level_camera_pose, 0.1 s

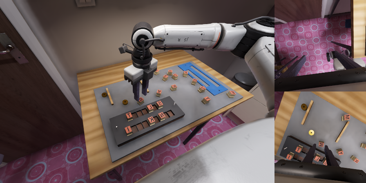R 15 382 334, 0 100 -1, 72 0 69, 38. L -418 319 34, 0 100 0, 90 0 43, 128. Base. Head -25 47. Camera 459, 0 73 68, 100 0 0
R504596333500600499572500569038 L395580258500600500590500543128 B500500500 E500500

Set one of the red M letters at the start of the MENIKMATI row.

R504596335500600500575500566038 E501500
